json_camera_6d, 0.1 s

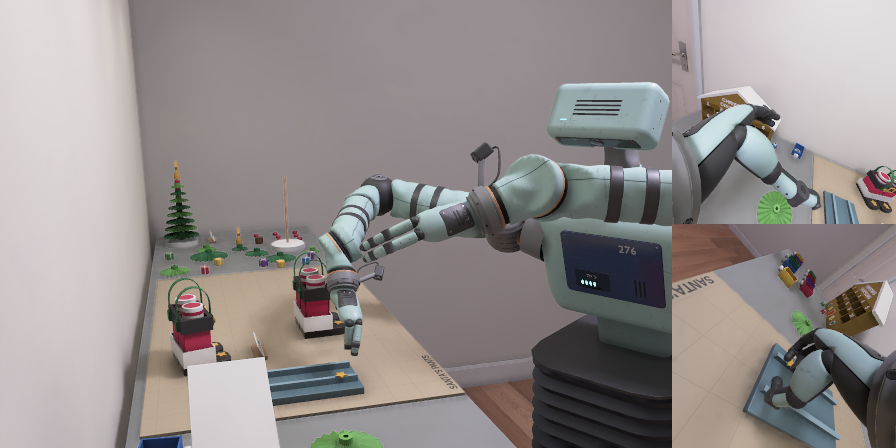R 30 236 1251, 0 98 19, 8 19 -98, 16, tips 14 19 90, 14 60 92, 5 36 63. L 77 24 916, -65 35 67, 66 -19 73, 81, tips 13 20 98, 18 -99 98, 3 -99 100. Base. Camera 539, -3 -98 -20
{"right": {"position": [0.030, 0.236, 1.251], "rotation": [0.996, -0.018, 0.083, 0.085, 0.189, -0.978], "gripper": 0.016, "thumb": [0.014, 0.019, 0.090], "index": [0.014, 0.060, 0.092], "middle": [0.005, 0.036, 0.063]}, "left": {"position": [0.077, 0.024, 0.916], "rotation": [-0.387, -0.916, 0.106, 0.655, -0.192, 0.731], "gripper": 0.081, "thumb": [0.013, 0.020, 0.098], "index": [0.018, -0.099, 0.098], "middle": [0.003, -0.099, 0.100]}, "base": [0.000, 0.000, 0.000]}

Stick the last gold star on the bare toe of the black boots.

{"right": {"position": [0.005, 0.253, 1.208], "rotation": [0.993, -0.049, 0.103, 0.111, 0.196, -0.974], "gripper": 0.016, "thumb": [0.014, 0.019, 0.091], "index": [0.014, 0.060, 0.092], "middle": [0.005, 0.036, 0.063]}, "left": {"position": [0.077, 0.024, 0.916], "rotation": [-0.386, -0.916, 0.106, 0.656, -0.192, 0.730], "gripper": 0.081, "thumb": [0.013, 0.021, 0.098], "index": [0.018, -0.099, 0.098], "middle": [0.003, -0.099, 0.099]}, "base": [0.000, 0.000, 0.000]}
